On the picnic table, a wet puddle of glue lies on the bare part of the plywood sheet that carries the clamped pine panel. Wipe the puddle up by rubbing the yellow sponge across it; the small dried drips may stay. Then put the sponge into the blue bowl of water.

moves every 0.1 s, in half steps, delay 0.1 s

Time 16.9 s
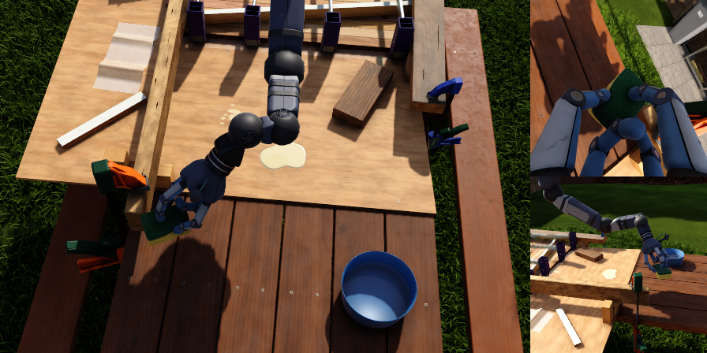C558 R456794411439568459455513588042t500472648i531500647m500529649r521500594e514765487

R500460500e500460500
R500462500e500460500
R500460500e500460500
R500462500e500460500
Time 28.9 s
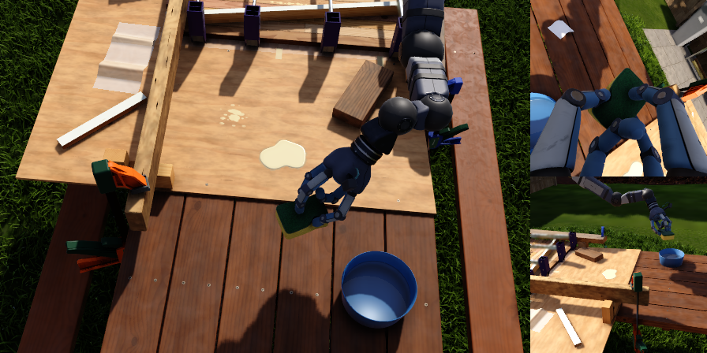C558 R525777406439568459455513588042t500472648i531500647m500529649r521500594e585744482

R447564549498496502500
R448568559498496502500
R452568565500494502500
R460564572500494500500
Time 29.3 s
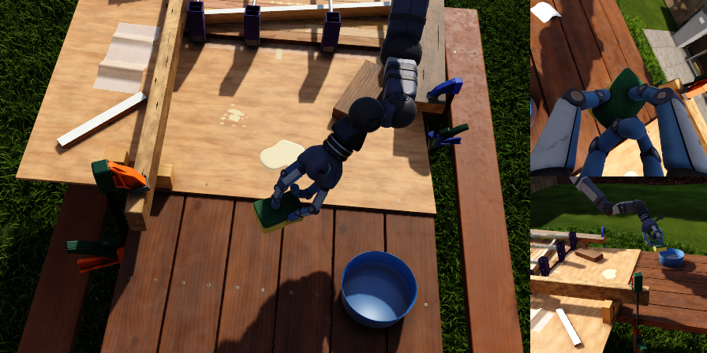C558 R514791417440567456452513587042t500472648i531500647m500529649r521500594e579758495

R465560578498496500500
R475556585500496500500
R482552589500494500500
R490548592500494500500
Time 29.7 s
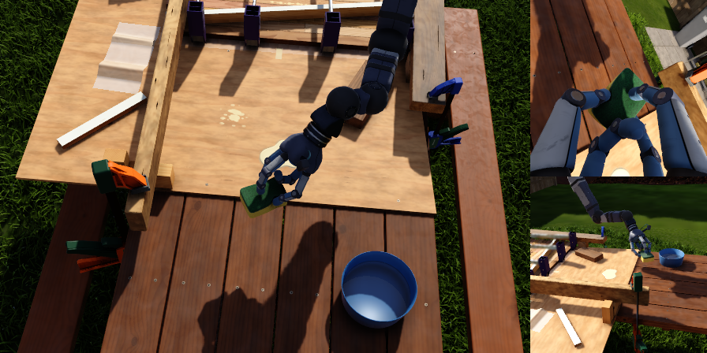C558 R507804434442567454449513585042t500472648i531500647m500529649r521500594e576771513

R498546596502496498500
R506538595502496498500
R514534595502496498500
R524530598502496498500
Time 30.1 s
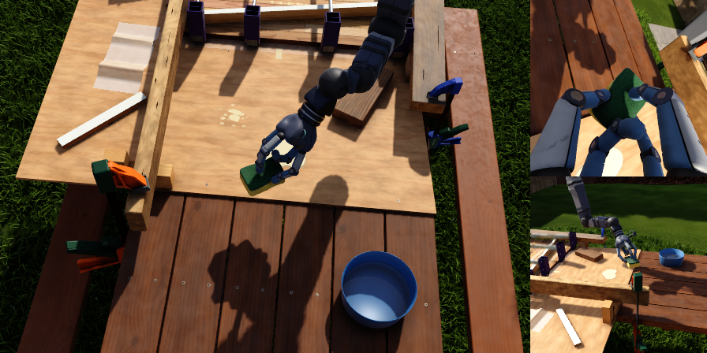C558 R507813455444568453446513583042t500472648i531500647m500529649r521500594e579780534

R530524596502496496500
R538518595502496496500
R545516589504496496500
R547528581504496496500
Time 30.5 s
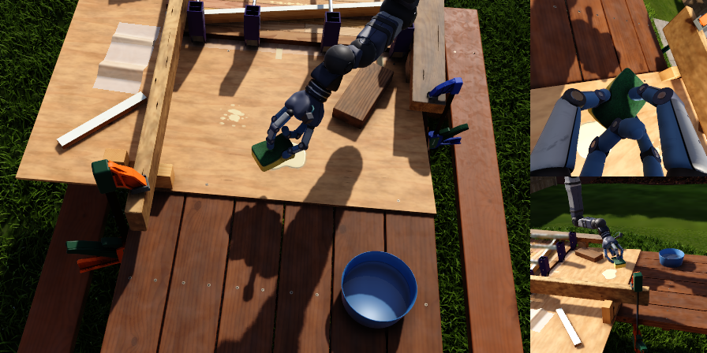C558 R515818476447571453444513582042t500472648i531500647m500529649r521500594e589782554

R542542569504496496500
R527566542
R511580515
R502570500
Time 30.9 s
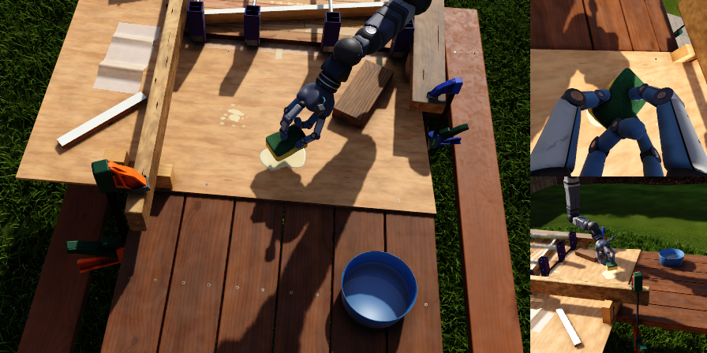C558 R523829488450573453442512581042t500472648i531500647m500529649r521500594e600781566

R500552500
R502536500
R502526500
R500514500
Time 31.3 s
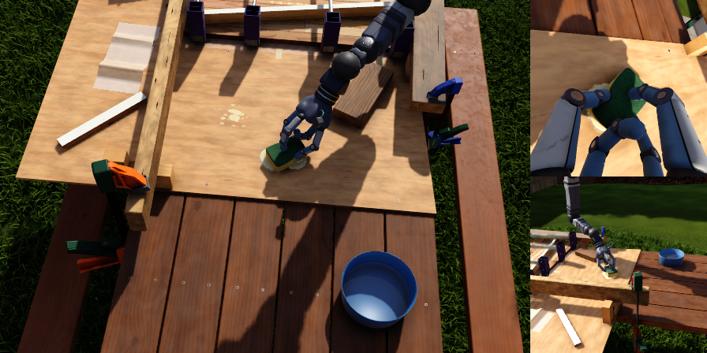C558 R523840488450573453442512581041t500472648i531500647m500529649r521500594e600781565

Rm500492498
hold
hold
hold
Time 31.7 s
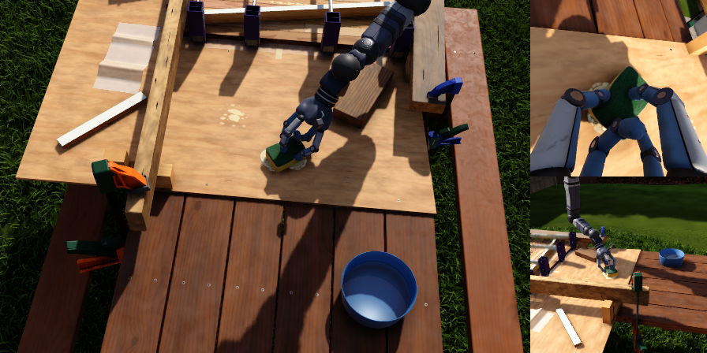C558 R523841488450573453442512581041t500472648i531500647m500529649r521500594e599781565

hold
hold
hold
hold
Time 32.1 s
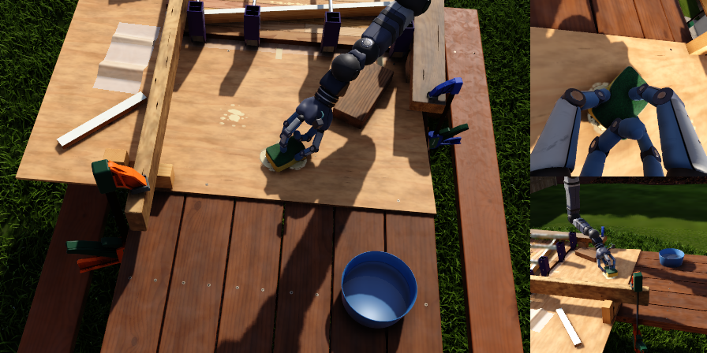C558 R523841488450573453442512581041t500472648i531500647m500529649r521500594e599781565

hold
hold
hold
hold
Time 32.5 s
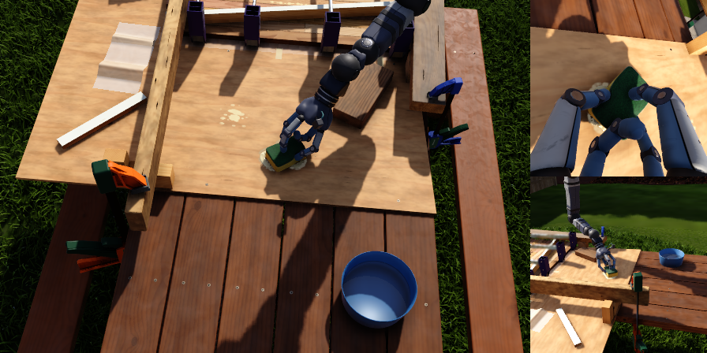C558 R523841488450573453442512581041t500472648i531500647m500529649r521500594e599781565

hold
R492502504
R484502503500498500500
R489502491500496500500
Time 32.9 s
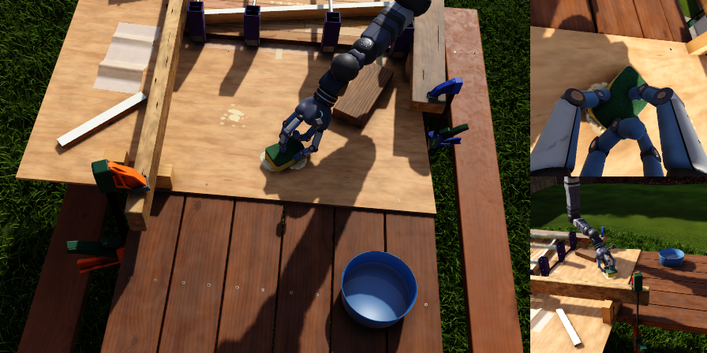C558 R522841488450573453442512580041t500472648i531500647m500529649r521500594e599781565

R499502480500494500500
R511500477500494500500
R521500481500492500500
R528502494500492500500
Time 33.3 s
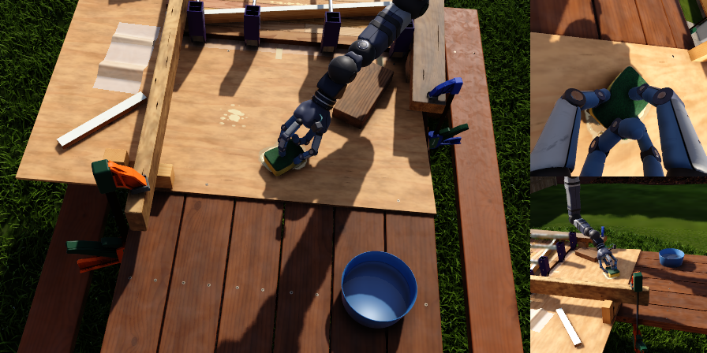C558 R522841485452572451439512578041t500472648i531500647m501529649r521500594e598781563

R530502504
R525502518
R516502527500502498500
R506502534500506498500
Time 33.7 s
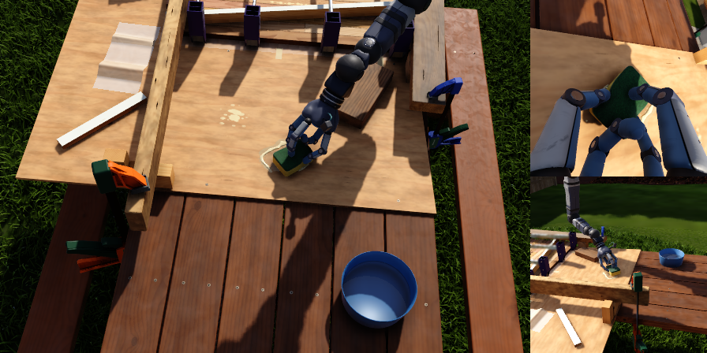C558 R528841486453572449436512576041t500472648i531500647m501529649r521500594e600781566

R496502538502508500500
R486502535502510500500
R476502531500510500500
R466500524500510500500
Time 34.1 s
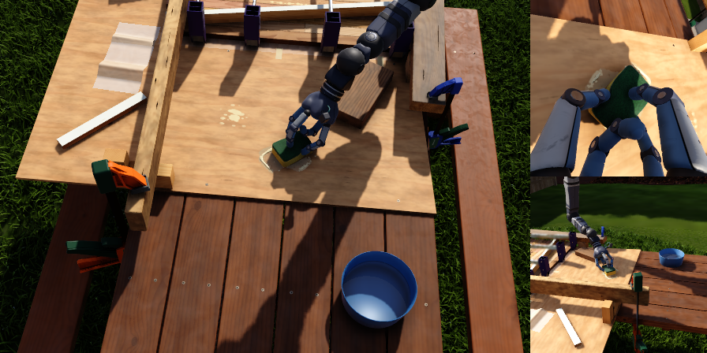C558 R526841493450573452441512580041t500472648i531500647m501529649r521500594e604780569

R461500516500510500500
R460502502500508500500
R461502488502506500500
R468500474502502500500
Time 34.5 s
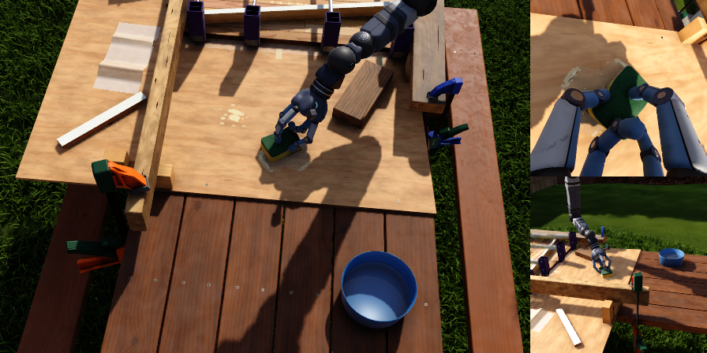C558 R518841495448572455446512583041t500472648i531500647m501529649r521500594e603781565

R476500464500496500500
R488502459500494500500
R501502456500492500500
R515502455500490500500
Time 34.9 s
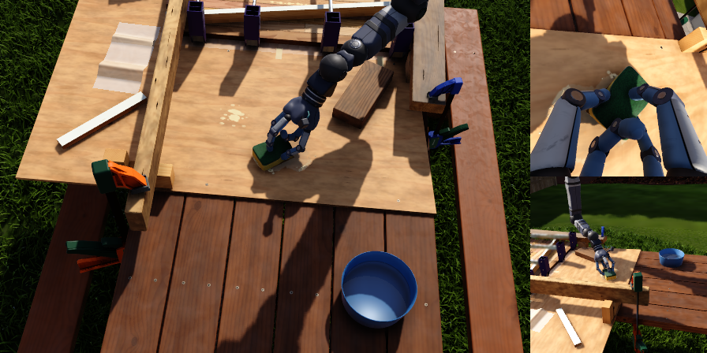C558 R514841487449572454444512582041t500472648i531500647m501529649r521500594e596782560

R523500459500488500500
R532500466500488500500
R542502475500488498500
R549502487500488498500
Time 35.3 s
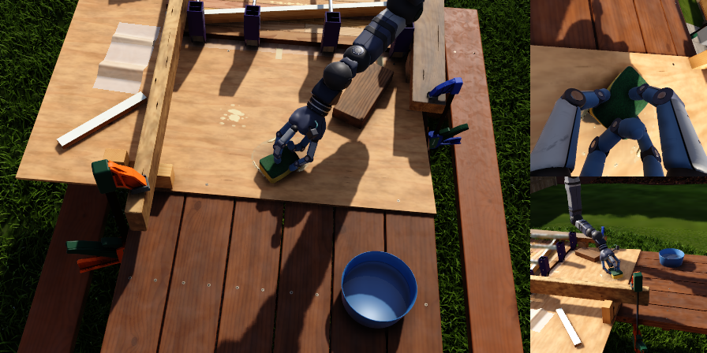C558 R520841479453572450437512577041t500472648i531500647m501529649r521500594e594782559

R550502499500490500500
R547502515500492500500
R542500529
R533502542
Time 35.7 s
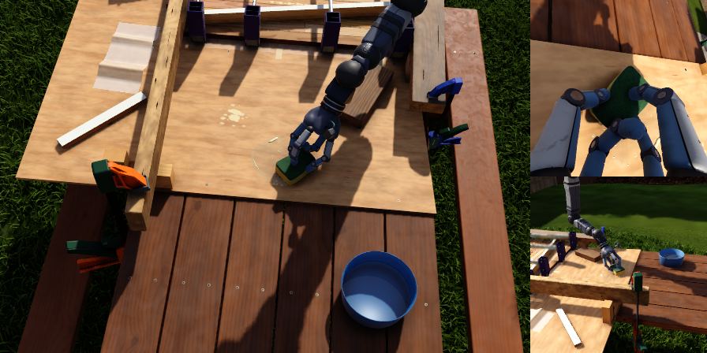C558 R530841480456573447432512572041t500472648i531500647m501529649r521500594e597781564

R523502550500504500500
R509502555500508500500
R494502558500512500500
R479502555500516500500
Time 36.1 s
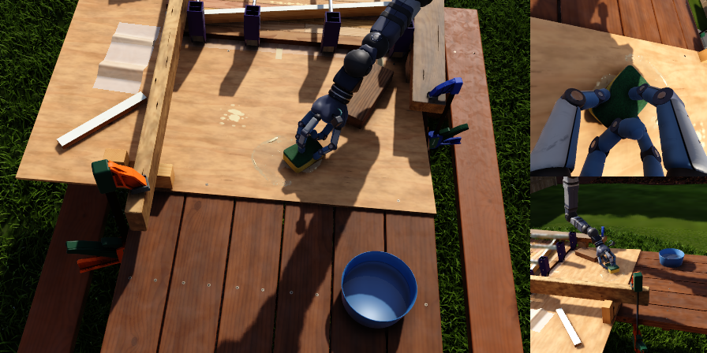C558 R534841490455573448435512575041t500472648i531500647m501529649r521500594e603779572

R467500550500518500500
R455500541500518500500
R446502531500518500500
R439502512500516500500
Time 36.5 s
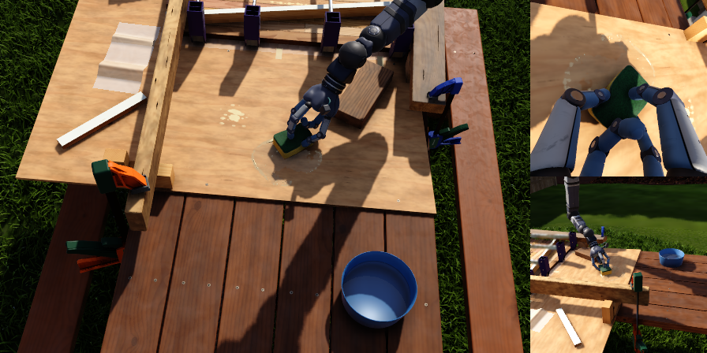C558 R526841500449573454445513582041t500472648i531500647m501529649r521500594e609778570

R438500498502512500500
R441500480
R448502465
R463502450500496500500
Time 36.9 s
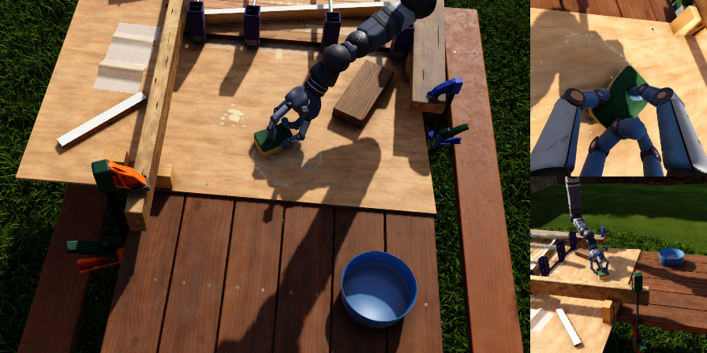C558 R513841498446573458450512586041t500472648i531500647m501529649r521500594e603781563

R478500441500492500500
R496500436500488500500
R510500434500486500500
R528502440500484500500
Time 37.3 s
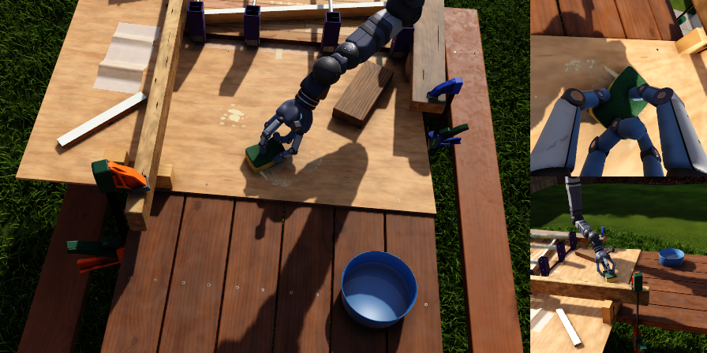C558 R510841485448573455445512582041t500472648i531500647m501529649r521500594e593782557

R541502446500484500500
R555502459500484500500
R564502472498484500500
R569502490498484500500
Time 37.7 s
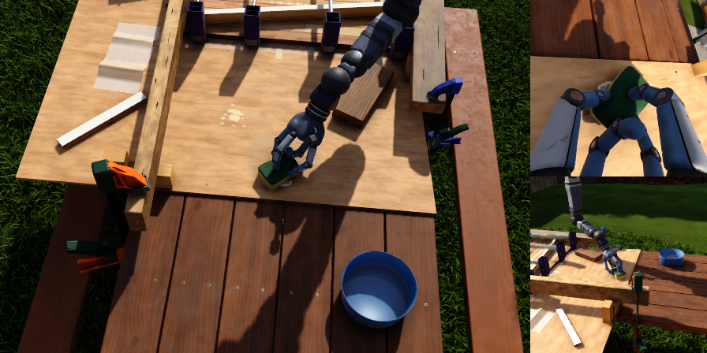C558 R520841474454573449435512575041t500472648i531500647m501529649r521500594e591782556

R572502508500486498500
R566500530500490498500
R557502548
R540502563500502500500
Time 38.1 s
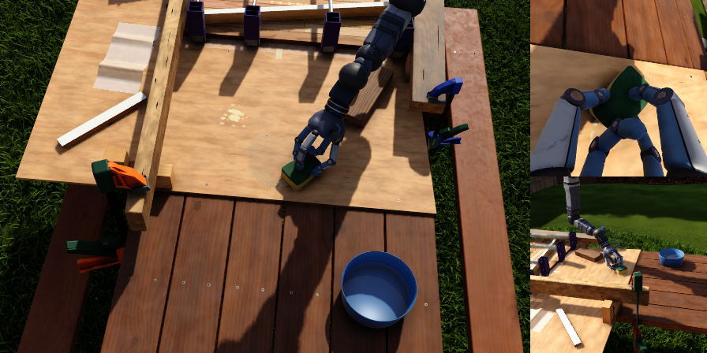C558 R534841477459573445429512570041t500472648i531500647m501529649r521500594e596782564

R524502572500506500500
R505502576500512500500
R487502575500518500500
R470502570500522500500
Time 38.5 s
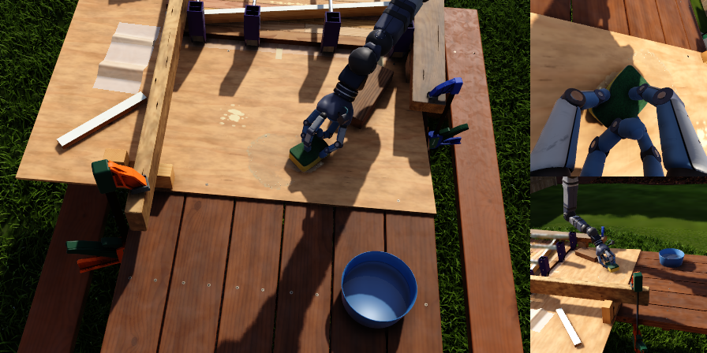C558 R538841492455572448434513574041t500472648i531500647m501529649r521500594e605778575

R454502563502524500500
R439500548502524500500
R428500532500522500500
R423502511500518500500
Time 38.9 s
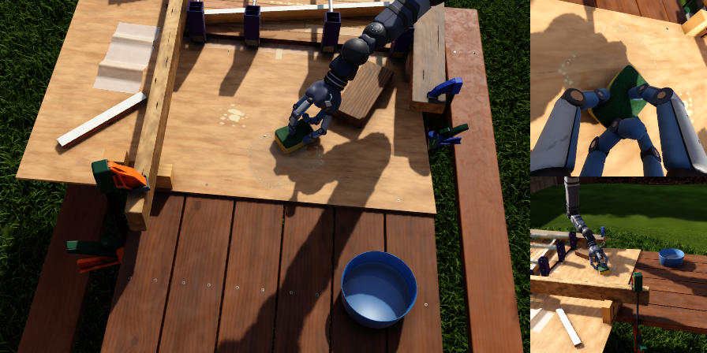C558 R527841503447573456447512584041t500472648i531500647m501528649r521500594e612777571

R424502493500512500500
R430500472
R439500454502500500500
R458500437502494500500
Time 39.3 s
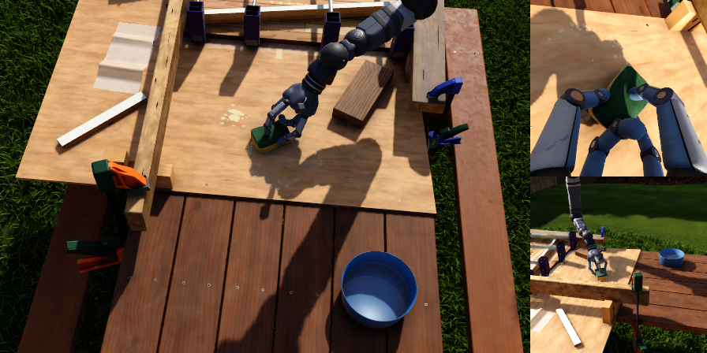C558 R511841500444573459453513587041t500472648i531500647m501528649r521500594e603781562

R476500426500490500500
R499502424500486500500
R515502425500484500500
R530502434500482500500
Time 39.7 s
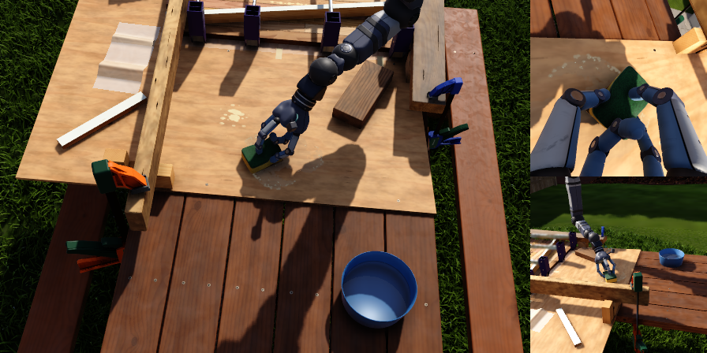C558 R508841484448573455445512583041t500472648i531500647m501529649r521500594e591782556

R537500446500484500500
R528502470
hold
hold
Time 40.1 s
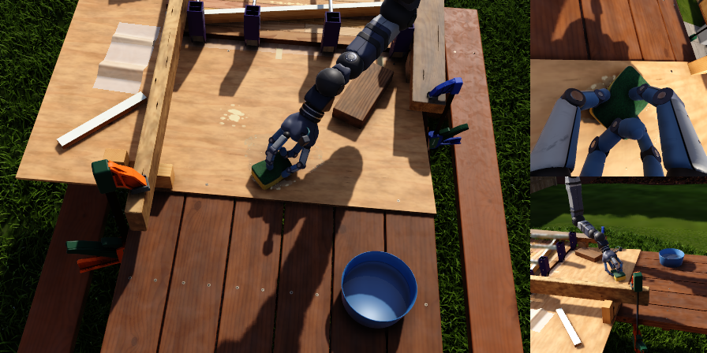C558 R514841475452573451438512578041t500472648i531500647m501529649r521500594e589782554

hold
hold
hold
hold
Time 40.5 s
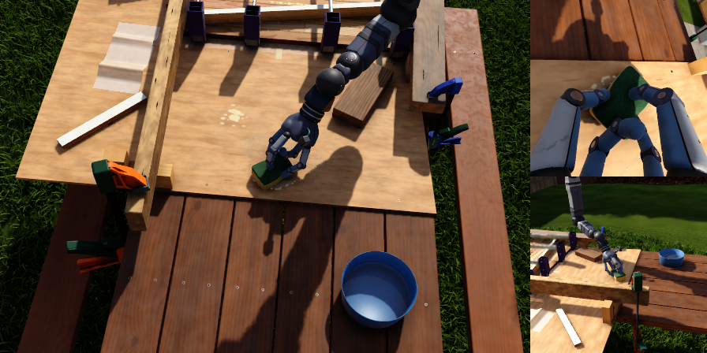C558 R514841475452572451438512578041t500472648i531500647m501529649r521500594e589782554

hold
R509500489500494500500
R519500477500490500500
R528502474500490500500
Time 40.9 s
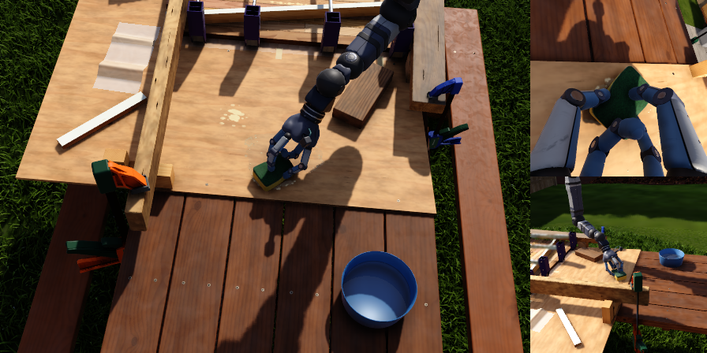C558 R515841473453572449436512576041t500472648i531500647m501529649r521500594e589782553

R533502478500490498500
R539502488500490498500
R540500496500490500500
R542502505500492500500
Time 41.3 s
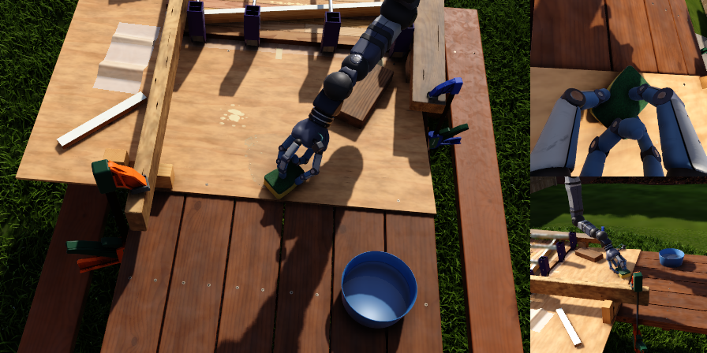C558 R522841469457573446431512571041t500472648i531500647m501529649r521500594e589782554

R543502511500492500500
R545502519500492500500
R544502527500494500500
R542502535500494500500
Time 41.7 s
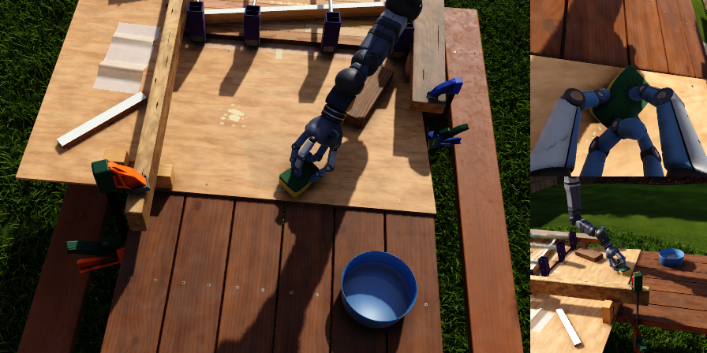C558 R532841471460573444427512567041t500472648i531500647m501529649r521500594e593782560

R542502541
R539502546500498498500
R537502550
R531502550
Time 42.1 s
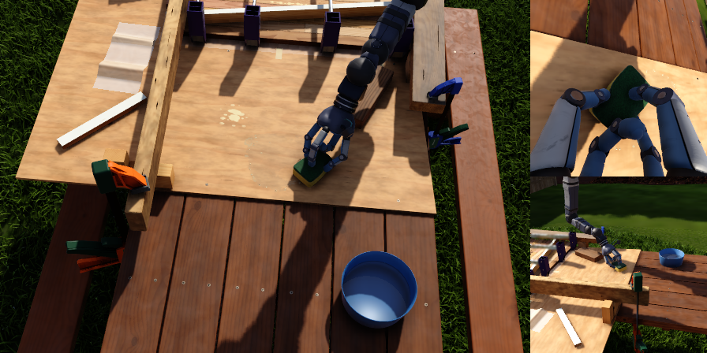C558 R541841480462573443425512565041t500472648i531500647m501529649r521500594e599780569

R527502546
R516500529
hold
hold
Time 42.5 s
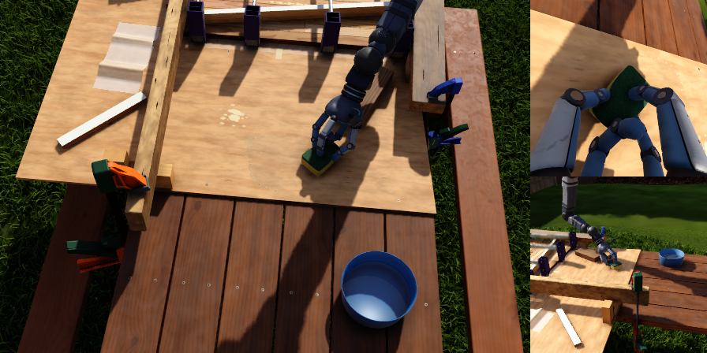C558 R545841487462573443425512565041t500472648i531500647m501529649r521500594e604778577

hold
R500502502
hold
R500502502
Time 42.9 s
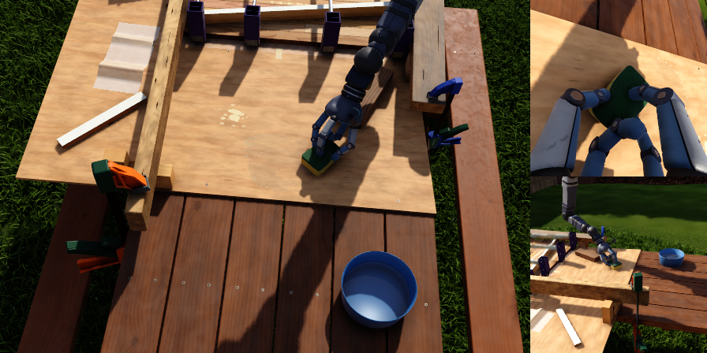C558 R545841487462573443425512565041t500472648i531500647m501529649r521500594e604778577

hold
hold
R501480478500500502500
R503460450500496502500
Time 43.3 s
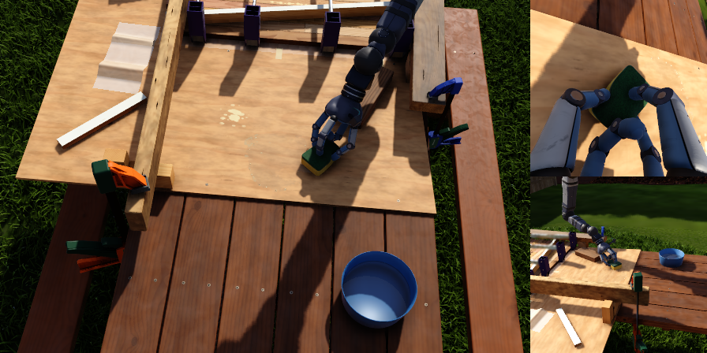C558 R545841487462573443425512565041t500472648i531500647m501529649r521500594e605778577

R509450422500492500500
R520454409498488498500
R526460401498484496500
R524464403498482496500
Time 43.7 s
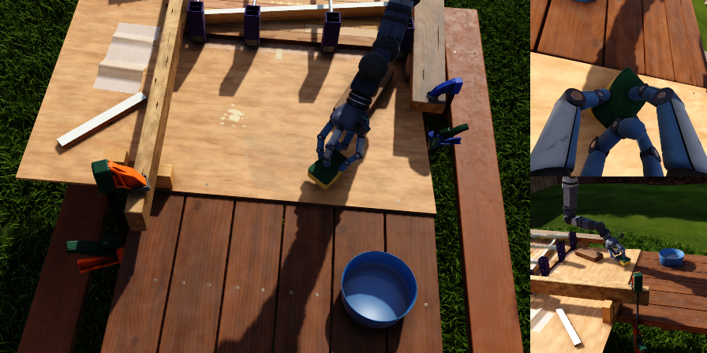C558 R548831470466572440421513560041t500472648i531500647m500529649r521500594e595780571

R522464401500480498500
R524464403500480500500
R522464401500480500500
R520466401502480500500
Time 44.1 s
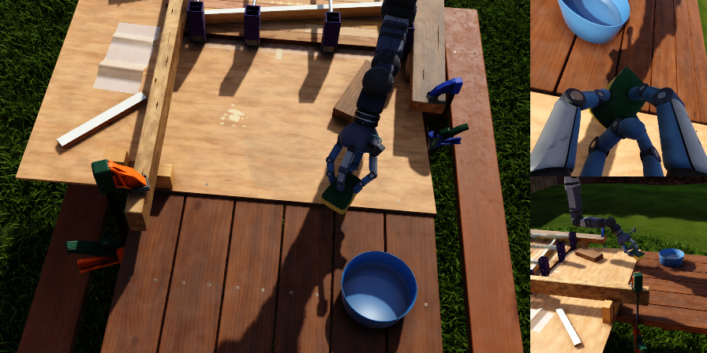C558 R554823448476573436413514548041t500472648i531500647m500529649r521500594e589782555

R518468399502482502500
R518470399502484502500
R520476399504486500500
R518480397506490498500
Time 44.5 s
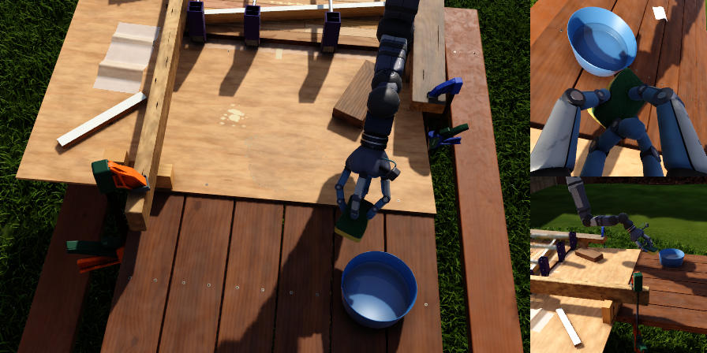C558 R558817426484574434408512536041t500472648i531500647m500529649r521500594e584780534

R520482397506490498500
R522478397506490498500
R526470401506492498500
R530464408506492498500
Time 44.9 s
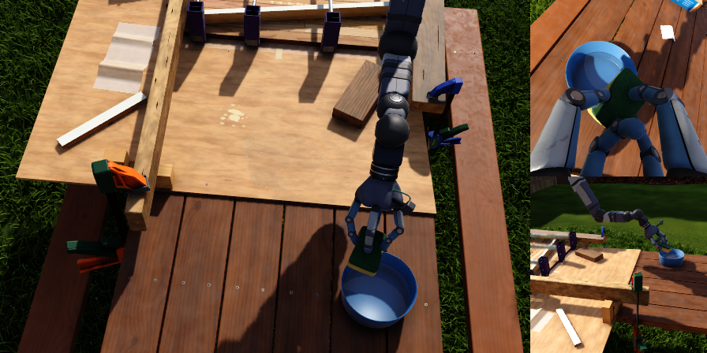C558 R563812404489577437405511530041t500472648i531500647m500529649r521500594e581771512

R529464426506494498500
R523468445506494498500
R516482471
hold
